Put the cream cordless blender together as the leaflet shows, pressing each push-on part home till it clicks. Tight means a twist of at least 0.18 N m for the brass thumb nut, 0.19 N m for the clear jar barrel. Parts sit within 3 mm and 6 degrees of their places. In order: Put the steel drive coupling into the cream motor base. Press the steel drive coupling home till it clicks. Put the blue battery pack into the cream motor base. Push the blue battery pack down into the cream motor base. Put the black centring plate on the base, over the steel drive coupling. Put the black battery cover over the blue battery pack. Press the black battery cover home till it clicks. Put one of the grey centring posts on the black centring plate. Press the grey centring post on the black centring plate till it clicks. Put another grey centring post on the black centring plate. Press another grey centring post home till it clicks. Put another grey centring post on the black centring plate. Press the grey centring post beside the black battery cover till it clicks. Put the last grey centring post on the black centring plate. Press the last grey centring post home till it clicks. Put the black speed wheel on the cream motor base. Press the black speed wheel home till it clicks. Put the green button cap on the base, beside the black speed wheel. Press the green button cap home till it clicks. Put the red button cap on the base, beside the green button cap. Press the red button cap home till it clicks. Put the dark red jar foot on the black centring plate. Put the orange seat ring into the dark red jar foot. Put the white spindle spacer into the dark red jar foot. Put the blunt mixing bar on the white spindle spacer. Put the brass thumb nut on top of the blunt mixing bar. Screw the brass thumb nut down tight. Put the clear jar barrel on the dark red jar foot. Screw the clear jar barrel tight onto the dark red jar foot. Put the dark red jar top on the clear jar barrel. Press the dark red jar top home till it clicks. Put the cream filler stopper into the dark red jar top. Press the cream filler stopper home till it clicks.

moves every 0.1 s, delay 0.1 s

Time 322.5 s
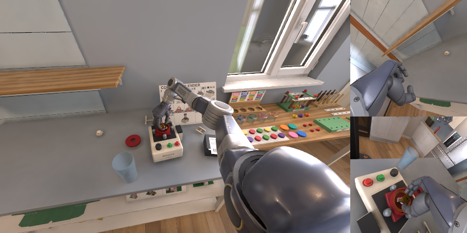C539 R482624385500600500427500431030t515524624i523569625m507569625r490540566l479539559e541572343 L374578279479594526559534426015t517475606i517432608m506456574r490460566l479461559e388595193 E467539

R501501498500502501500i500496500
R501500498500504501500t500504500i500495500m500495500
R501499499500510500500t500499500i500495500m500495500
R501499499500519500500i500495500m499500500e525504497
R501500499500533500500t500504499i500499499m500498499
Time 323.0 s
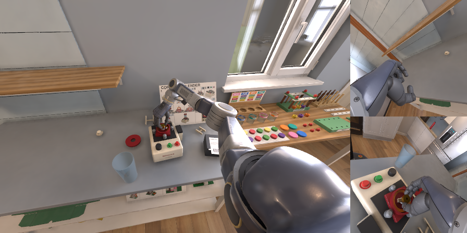C539 R482624385500600500420500440021t515527624i524563626m507563626r490540566l479539559e544573343 L374578279479594526559534426015t517475606i517432608m506456574r490460566l479461559e388595193 E467539

R502500500500544500500t501512497i499496498m500496497r500501498l500501498
R502499500501547500500t501518495i499493497m500492497r500500497l501500497e547505485
R501499499501547501500t502517495i498490497l501501497
R501498499500543501500m499492497r500500497l501501497
R500498499500539501500t503516495r500500497e518487494
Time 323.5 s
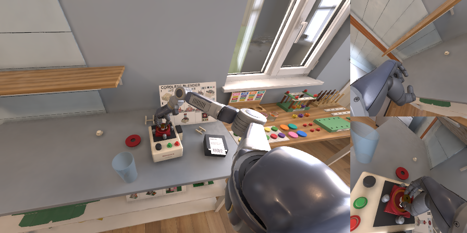C539 R482624385500600500402500518017t514531624i524563625m506562625r490540563l479540556e568576337 L374578279479594526559534426015t517475606i517432608m506456574r490460566l479461559e388595193 E467539

R500499499500538500500r500500497l500500498
R500499499500538500500t503510497i499493498m500496498r500500497l500500498e502488501
R500499499500538501500t503512497i499492498m500495498l500500498
R501499499500539501500t504515496i499491498m500494498r500501497l500501498
R500499499500542500500t504517495i499491497l500501498e479492511
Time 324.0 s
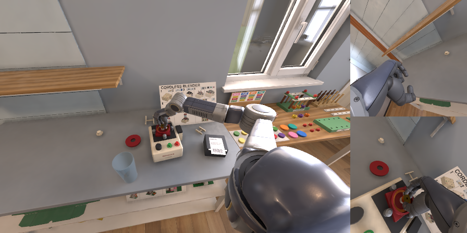C539 R482624385500600500438500579017t514530624i524563625m506562624r490540559l479540553e573570336 L374578279479594526559534426015t517475606i517432608m506456574r490460566l479461559e388595193 E467539

R500499499500544500500i498489497m500492498
R500499499500547500500m500492497r499501499l500501499
R500499500499549500500e454500514
R500499500500544500500
R500499499500535499500t503518494r500501499
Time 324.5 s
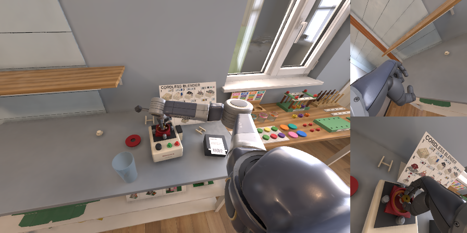C539 R482624385499600500520500598017t514530624i523562625m506561625r490542557l478542551e557569342 L374578279479594526559534426015t517475606i517432608m506456574r490460566l479461559e388595193 E467539

R500499499499520499500
hold
hold
Rt503513497i499493498m500495498
R501499499500497500500t501504499i500498499m500499499
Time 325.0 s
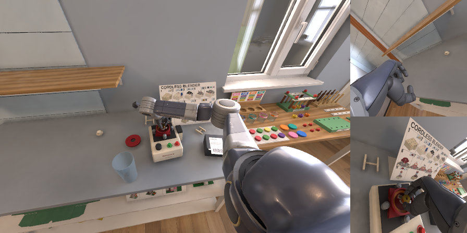C539 R482624385500600500543500590017t514530624i523562626m506561625r490542556l478542551e547570343 L374578279479594526559534426015t517475606i517432608m506456574r490460566l479461559e388595193 E467539

R501498499500488500500t500499500i500501500m500501500e511496499
R500498499500478500500t500498500i500502500m500502500
R501498500500465501500t499497500i500503500m500503500e531496494
R501498499499455500500t500496500i500505500m500505500r500500501
R502498498500452500500t500496500m500506500r500498503l500500503e540499487
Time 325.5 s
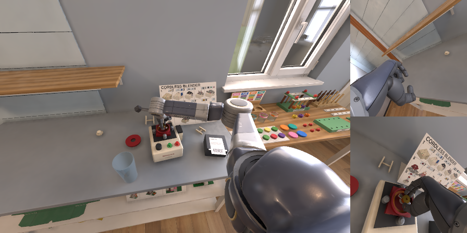C539 R482624385500600500501500600023t514527624i524566626m506564625r490542556l478542551e557568342 L374578279479594526559534426015t517475606i517432608m506456574r490460566l479461559e388595193 E467539

R501499499500453501500t501498500m500504500r500498506l501498505
R501500500500457501500r500499504l500499503e523497490
R501500500500461501500r500500503l501498504
R501499500500463501500r500500502l500499504
R501500500500463500500l501498503
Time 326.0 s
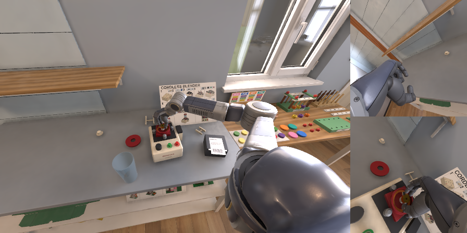C539 R482624385500600500427500568030t515524624i524569626m506569625r490540562l479540556e573567336 L374578279479594526559534426015t517475606i517432608m506456574r490460566l479461559e388595193 E467539

R501500500500463500500r500500502l500500502
R500500499500462500500r500500502l500500501
R500499499500459500500r500500502e477510509
R501499499500456500500r500500502
R500499499501452500500
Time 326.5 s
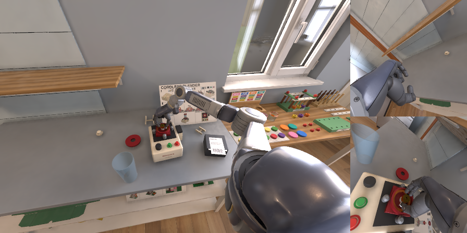C539 R482623385501600500400501501030t515524624i524569626m506569625r490540565l478539559e568575337 L374578279479594526559534426015t517475606i517432608m506456574r490460566l479461559e387594193 E467539

R500500498501452500500e448492516
R500500499500458500500
R501499499500467500500
R501499498500483500500
hold
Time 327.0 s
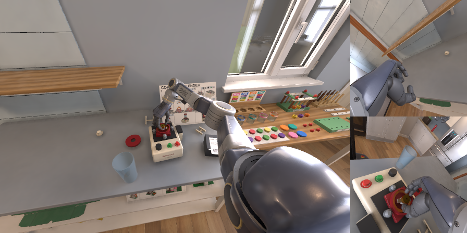C539 R482624385500600500426499432030t515524624i524569626m506569625r490540566l478539559e543572343 L374578279479594526559534426015t517475606i517432608m506456574r490460566l479461559e388595193 E467539

hold
R502500499501500500500
hold
hold
R500501499t500505500i500494499m500496500
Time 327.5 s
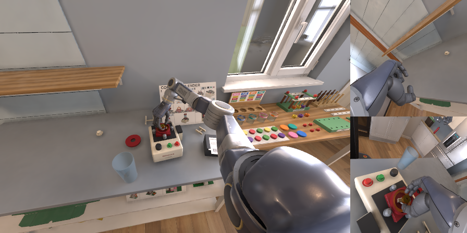C539 R482624385500600500427500431030t515524624i524569626m506569625r490540566l478539559e541572343 L374578279479594526559534426015t517475606i517432608m506456574r490460566l479461559e388595193 E467539

hold
R501501499500501500500i500494500m500496500
R501500499500504500500t500504500i500496500m500496500
R501499499500510500500t500499500i500501500m500496500
R501499499500519500500m500496500e526503497
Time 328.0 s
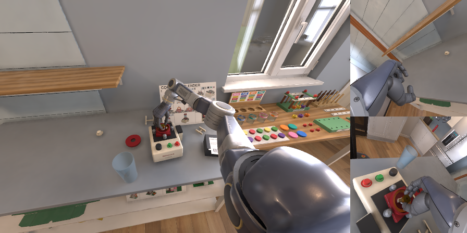C539 R482624385500600500424500435020t514528624i524563626m506564625r490540566l478539559e542572343 L374578279479594526559534426015t517475606i517432608m506456574r490460566l479461559e388595193 E467539

R502500499500533500500t501506498i499496499m500498499r500500499
R502500499500544500500t502513497i499492498m500496498r500500497l501500497
R502499499500547500500t502519495i498489498m500493497e546505485
R501498499500547501500m500493497r500500497
R500499499500543501500t503517495i498489497m500492497r500500497l501500498
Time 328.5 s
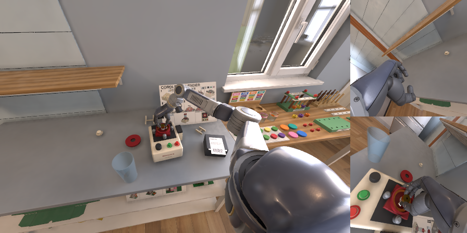C539 R482624385501600500400501501017t514531624i524563626m506562625r490540563l479539557e564575338 L374578279479594526559534426015t517475606i517432608m506456574r490460566l479461559e387595193 E467539

R500499499501538501500l501500498e519482494
R500499499500536500500t503514496i499490497m500494497r500500497l500500498e510480498
R500499498500537500500t503511497i499492498m499495498r500500497l500500498e503496499
R500499499500538500500l500500498e497505501
R500499499500539500500t504514496i498491497m499494497r500501498l500501498
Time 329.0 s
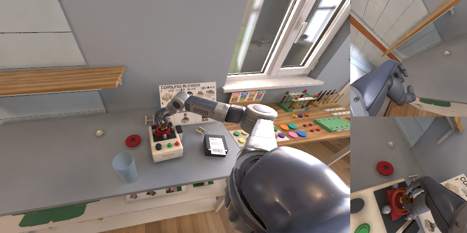C539 R482624385500600500427500568017t513530624i524563626m506562625r490540559l479539554e574570335 L374578279479594526559534426015t517475606i517432608m506456574r490460566l479461559e388595193 E467539

R500499499500542500500t504517495i498490496m500493497r500501498
R500499499500546500500l500501499e470499513
R500499499500549500500r499501499l500501499
R500499499500549500500e455499514
R500499499500544500500
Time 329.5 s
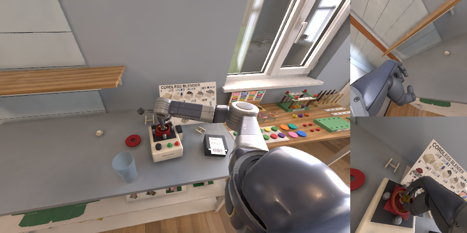C539 R482624385499600500502500600017t513530624i524562625m506561624r490541557l478541552e561571340 L374578279479594526559534426015t517475606i517432608m506456574r490460566l479461559e387595193 E467539

R500499499500535499500t505518495m500494498r500501499l500501499
R500499499499520499500
hold
hold
Rt504513496i499493498m500496498r500501500
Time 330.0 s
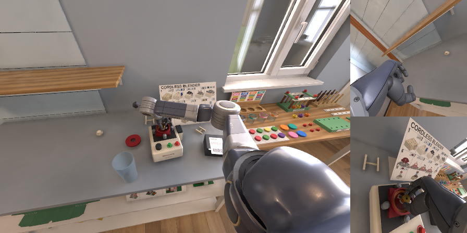C539 R482624385500600500543500590017t513530624i524562625m506561625r490542556l478542551e548571343 L374578279479594526559534426015t517475606i517432608m506456574r490460566l479461559e388595193 E467539

R500499500500498500500t501504499i500498499m500499499r500501500
R500498500500489500500t500499500i500501500m500501500r500499500e510496499
R500498499499478500500t500498500i500502500m500502500r500499500
R501498499499465500500t500497500i500503500m500503500e532496494
R502498499499455500500t500496500i500505500m500505500l500500501
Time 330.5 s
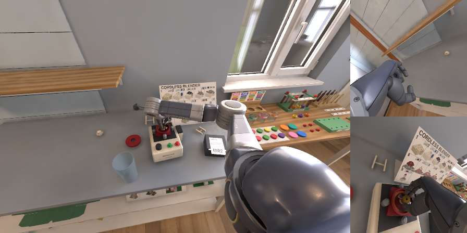C539 R482624385500600500519500598021t513528624i524564625m506564625r490542556l478542551e552570342 L374578279479594526559534426015t517475606i517432608m506456574r490460566l479461559e388595193 E467539

R502498499500452500500t501497500m500505500r500499504l500499501e540500487
R501499499500452500500l501498505e534497487
R501500499500456500500r500499507l501497505e524495490
R501500500500461501500t501500500i499501500l501499505
R501499500500463501500r500500504l500499504
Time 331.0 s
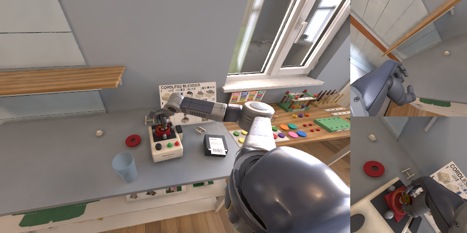C539 R482623385501600500437500578030t514524624i524569625m506569625r490540562l479539556e571568337 L374578279479594526559534426015t517475606i517432608m506456574r490460566l479461559e387595193 E467539

R501499500500464501500r500500502l500500503
R501499500500463500500r500500502
R500500499500461500500e485513505
R500500499500459500500
R500499499500456500500
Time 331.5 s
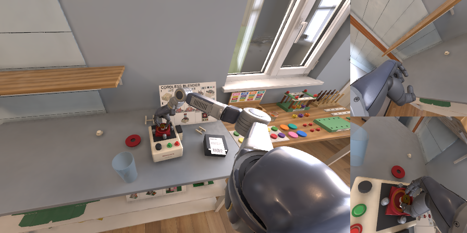C539 R482623385500600500401500517030t515524624i523569625m506569625r490540566l478539559e570575336 L374578279479594526559534426015t517475606i517432608m506456574r490460566l479461559e387595193 E467539

R500500499500453500500e457497515
R500500499501453500500
R500499499501458500500
R501499499500467500500
R502499499500482500500
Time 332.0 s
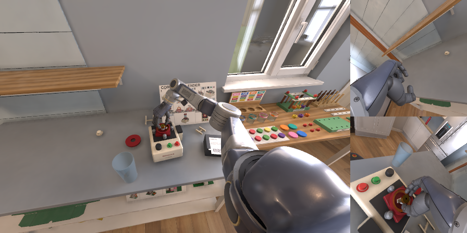C539 R481623385500600500421500439030t515524624i523569625m506569625r490540566l478539559e548573343 L374578279479594526559534426015t517475606i517432608m506456574r490460566l479461559e388595193 E467539

hold
hold
hold
hold
R500501499t500502500i500499500m500499500
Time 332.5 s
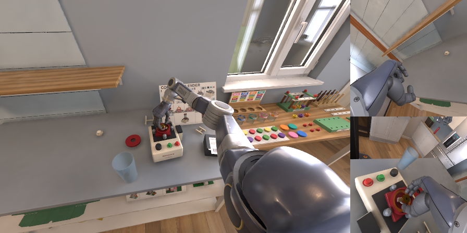C539 R482623385500600500427500431030t515524624i523569625m506569625r490540566l478539559e541572343 L374578279479594526559534426015t517475606i517432608m506456574r490460566l479461559e388595193 E467539

R500502499t500505500i500495500m500496500
R501501498500502500500
R501500498500504500500t500505500i500495500m500496500
R501499499500510500500t500504500i500495500m500496500
R501499499500519500500t500499500i500499500m500496500e526505496
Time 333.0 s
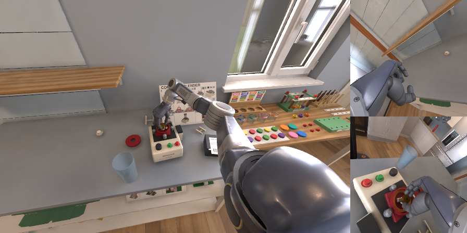C539 R482624385500600500424500435021t515529625i523565626m506565625r490540566l478539559e542573343 L374578279479594526559534426015t517475606i517432608m506456574r490460566l479461559e388595193 E467539

R502500499501532500500m500496500
R502500499500544500500t501502499i500498499m501500500e550510487
R502499499500548501500t501510498i499494499m500498499r500500499
R501499499500547501500t502517496i499491498m500494497r500500497l501500497e538499486
R501499500501543501500t502520494i499490497m499489495
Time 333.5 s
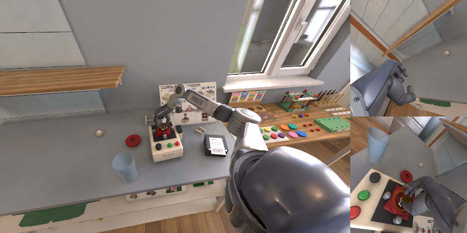C539 R482624385501600500400501501019t514530624i524563626m506564626r490540565l478539559e564577338 L374578279479594526559534426015t517475606i517432608m506456574r490460566l479461559e388595193 E467539

R501499500500539500500t502517495i499491497m499490496r500500497e519484494
R500499500500538500500t501513496i499493497m499491496r500500497l501501498
R500499500500538500500t502515495i498492497l501501498e503497499
R501499500500538501500t502514496i498494498m500492497r500500497l500500498e495509501
R501499500500540501500t502517495i498492498m500491497l500500498
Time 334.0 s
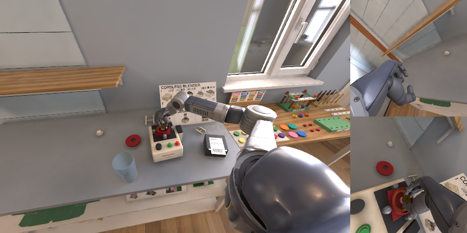C539 R482624385500600500428500569017t514530624i524562625m506563625r490540561l479540555e573571335 L374578279479594526559534426015t517475606i517432608m506456574r490460566l479461559e388595193 E467539

R501499500500543500500t502518494m500490496r500501497l500500498
R501499500500546500500t502516496m500492497l500501498e471497513
R501499500500548500500t501512497i499493498m500493497l500501498
R501499500500548500500r499501498
R501499500500543500500t501513496i499494498l500501499e458501510
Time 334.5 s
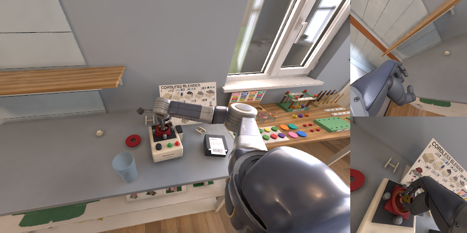C539 R482624385500600500504500600018t514530625i524562625m506563625r490541557l479541552e561572340 L374578279479594526559534426015t517475606i517432608m506456574r490460566l479461559e388595193 E467539

R501499499500533499500t502514496r499501499
R502498499500518499500r500502499
hold
R502499499
hold
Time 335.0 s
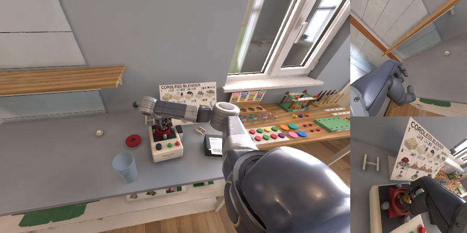C539 R482624385500600500544500590018t514530624i524562625m506563625r490543556l478542551e548573343 L374578279479594526559534426015t517475606i517432608m506456574r490460566l479461559e388595193 E467539

Rt501509498i499496499m500495498
R501499499500499500500t500502500i500499500m500499500
R501498499500495500500t500499500i500501500m500501500
R501497499500485500500t500498500i500502500m500502500
R501497500500472500500t500497500i500503500m500504500e527495496
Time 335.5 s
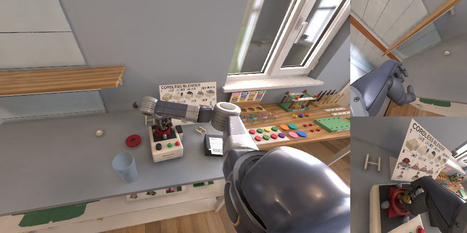C539 R482624385500600500537500593021t514528625i525563626m506565626r490543556l478542551e548573343 L374578279479594526559534426015t517475606i517432608m506456574r490460566l479461559e388595193 E467539

R502498500500458501500t500495500i500506500m500505500r500499501l500500501
R502499499500450501500m500503500r500498504l500500503e545499487
R501499498500451501500t500498500i499503500r500499503l500499503e538495487
R500499499500455501500r500498506l501498505e529492489
R500499500500458501500r500499504l500499503
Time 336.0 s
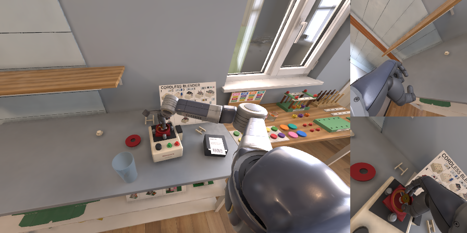C539 R482623385501600499458501591031t514523625i524569626m506569626r490542559l478541554e567571338 L374578279479594526559534426015t517475606i517432608m506456574r490460566l479461559e387595193 E467539

R500499500501461501500t501501500r500500504l500500503
R500499500501471501500r500500502l500500502
R500499499500487501500r500500502
R501499499500497500500r500500502
Rr500500502l501500501
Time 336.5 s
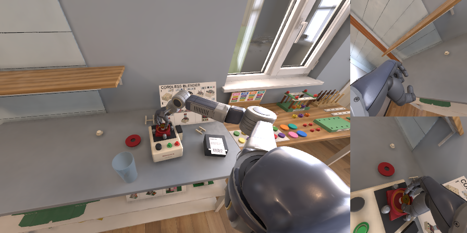C539 R482623385500600500419500559030t515524625i524569626m506569626r490541564l478540558e573572335 L374578279479594526559534426015t517475606i517432608m506456574r490460566l479461559e387595193 E467539

hold
R500499499r500499501
Rt500506500i500495500m500495500l500499501
R501501499t500507500i500494500
R501502499i500494500m500494500
R501502498500501500500t500506500m500494500
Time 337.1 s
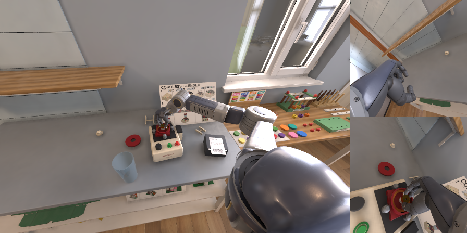C539 R482623385500600500419500559021t515529625i524565626m506565626r490540566l479539560e574572335 L374578279479594526559534426015t517475606i517432608m506456574r490460566l479461559e388595193 E467539

R501501499500504500500t500501499i500499499m500494499
R501500499500512500500t500505498i499496499m500498499e498494502
R501500499500520500500t501513496i499492498m500495497r500501498l500501498
R501500498500530500500t502519494i498489497m500493496r500500497l501500497e490500505
R501500498500539500500t503515496i499492498m500494497r500500497l501501497
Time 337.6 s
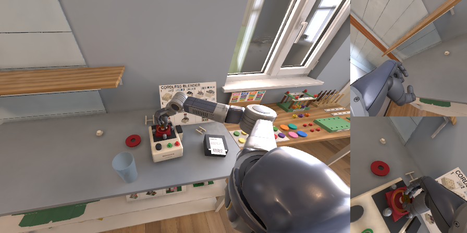C539 R482624385500600500436500576017t514531624i524564626m506562625r490540565l478539559e573571335 L374578279479594526559534426015t517475606i517432608m506456574r490460566l479461559e388595193 E467539

R500500499500544500500t504515496i498490497m499493497r500500497l501501497
R500500499500551500500t504517495i498489497m499492497r500500497e462499515
R500499499500553500500t504519494r500500497l500500498
R500499500500548500500r500500497l500500498e452500512
R500499500500536500500i498489496l500500498
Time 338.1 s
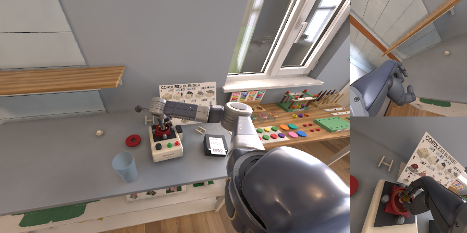C539 R482624385500600500520500598016t514531624i524563626m506561625r490540561l479540555e557572341 L374578279479594526559534426015t517475606i517432608m506456574r490460566l479461559e388595193 E467539

R501499499500518499500t505519494r500501497l500501498
hold
R501499500500501500500t505518494i498490497l500501498
Rt504514496i499492498m500496498r499501498
Rt504515496m500495498l500501499
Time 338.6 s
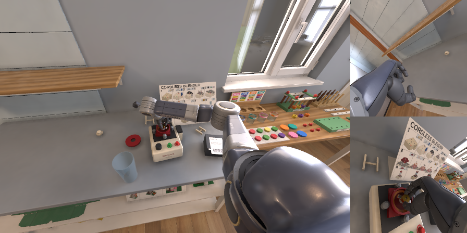C539 R482624385500600500543500590016t514531624i524563626m506561625r490541557l478541552e548572343 L374578279479594526559534426015t517475606i517432608m506456574r490460566l479461559e388595193 E467539

Rt503509498i499495499m500497499r500501500
R500500500500499500500t500502500i499499500m500499500r501500501l500500501
R500499500500494500500t500499500i499501500m500501500r501499501
R500498500500484500500t500498500i500502500m500502500
R500498500500472500500t500497499i500504499m500504499e526495496
R501498499500458500500t500495500i500505500m500506500r500500501l500499501
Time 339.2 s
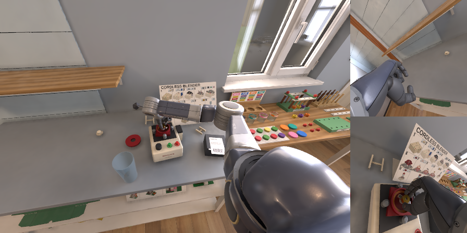C539 R482624385500600500527500596022t514528625i524565626m506563625r491541557l478542552e551572343 L374578279479594526559534426015t517475606i517432608m506456574r490460566l479461559e388595193 E467539

R502498498499450501500t501496500i500504500m500506500r499499502e544499487
R502499498500452501500r499501505l501498503e539499486
R501499499500455501500t501500500m500501500r499500504l500499503e528494489
R500500500500458500500r500499504l501498504
R501499501500461501500r500499503
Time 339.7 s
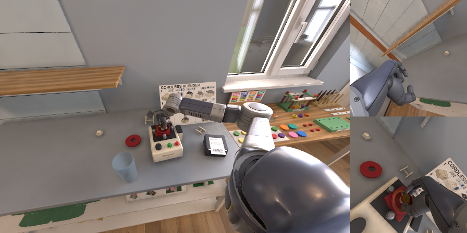C539 R482623385501600500443501582031t515524625i524570626m506569625r490541562l478540555e570569337 L374578279479594526559534426015t517475606i517432608m506456574r490460566l479461559e387595193 E467539

R501499500500463501500l501499503
R501500499500463500500m501500500r500500502
R501500499500462500500
R500500499500461501500r500500501l500501501e481510507
R500500499500457500500
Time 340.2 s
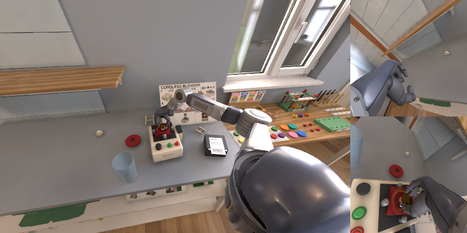C539 R482623385500600499403500524030t515524625i524570626m507569625r490540565l479538559e571575336 L374578279479594526559534426015t517475606i517432608m506456574r490460566l479461559e387595193 E467539

R500499499501452500500
R500499498501454500500
R500499499501460500500
R500499499500474500500
R501499499500490500500
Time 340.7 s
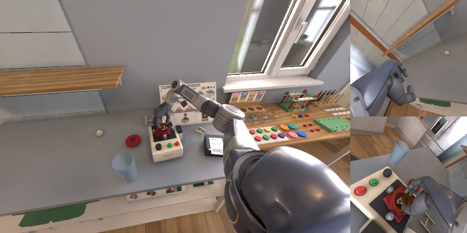C539 R482623385500600500415500447030t515524625i524570626m507569625r490540566l479539559e551575342 L374578279479594526559534426015t517475606i517432608m506456574r490460566l479461559e388595193 E467539

hold
R502499499
Rt500503500i500496500m500498500
R501501499t500506500i500494500m500495500
R501503500i500494500e498497501
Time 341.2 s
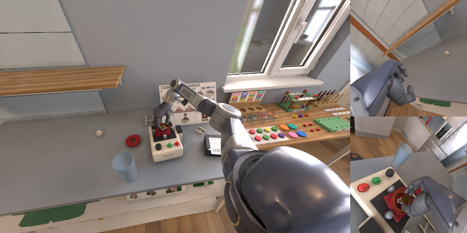C539 R482623385500600500418500443027t515526625i524568626m507568625r490540566l479539559e548574342 L374578279479594526559534426015t517475606i517432608m506456574r490460566l479461559e388595193 E467539

Rt500505500i500494500m500495500
R501500499500501500500t500502500i500498500m499500500
R501500499500504500500t501509497i499494498m499496498
R501500500500508500500t502520493i498490496m499491496r500500497l500500498
R501500500500516500500t503529488i497485494m500486494l501500497
